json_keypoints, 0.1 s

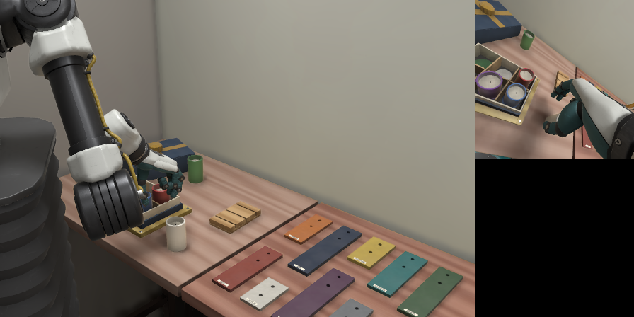R 194 -354 114, 0 0 -100, 49 -87 0, 55, tips 15 11 124, 24 82 126, 6 82 125, -10 40 66, -21 39 60. Base. Camera -1008 -323 758, 89 -16 -42, -18 -98 0
{"arm": {"points": [193.9, -354.6, 233.7, 175.9, -321.3, 113.7, 212.8, -387.1, 113.6], "thumb": [14.7, 11.3, 124.4], "index": [24.1, 81.8, 125.8], "middle": [6.1, 81.8, 125.4], "ring": [-9.9, 40.1, 66.1], "little": [-21.0, 38.7, 59.8]}, "base": [0.0, 0.0, 0.000]}

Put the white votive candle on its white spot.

{"arm": {"points": [171.4, -367.9, 233.5, 158.2, -332.5, 113.4, 183.2, -404.0, 113.5], "thumb": [14.8, 11.1, 124.4], "index": [24.1, 82.0, 125.8], "middle": [6.1, 82.0, 125.4], "ring": [-10.0, 40.2, 66.1], "little": [-20.7, 38.6, 59.9]}, "base": [-0.1, 0.1, 0.000]}
